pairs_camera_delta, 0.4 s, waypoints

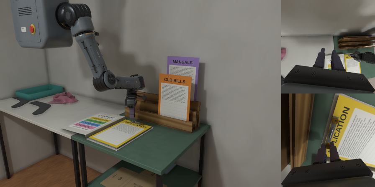R -54 147 1503, 2 96 26, -16 26 -95, 16. L -302 -276 1664, 44 76 47, 64 10 -76, 24. Base. Camera 595, -1 -96 -26

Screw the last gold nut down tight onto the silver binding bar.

R: position x=-2 y=+2 z=+1 rotation rx=+0.2 ry=-0.2 rz=+0.0 grip=-16 | L: position x=+0 y=+0 z=+0 | base forward=+0 left=+0 turn_left=+0.0
